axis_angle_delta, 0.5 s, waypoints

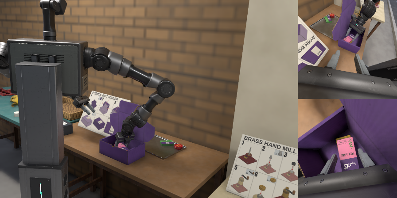R 220 -364 49, 44 25 -87, 49 -87 0, 65. L 343 -148 226, -33 -72 -61, -91 41 0, 45. Base. Camera -1390 -499 787, 97 -1 -25, 0 -100 5

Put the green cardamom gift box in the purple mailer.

right position: -1.4 -0.9 7.6; rotation: -0.09 0.81 0.58 0.4; gripper: 6.8
left position: 0.0 0.0 0.0
base: 0.0 0.0 0.0
